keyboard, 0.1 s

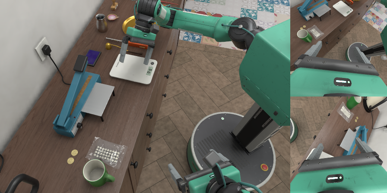R -44 651 614, -27 79 -55, -77 -52 -37, 110. L 124 574 181, -25 68 69, 94 1 33, 110. Camera 890, 0 83 56, 100 0 0

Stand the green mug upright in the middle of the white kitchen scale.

R> a5 f3 s16 i2 q3 j2
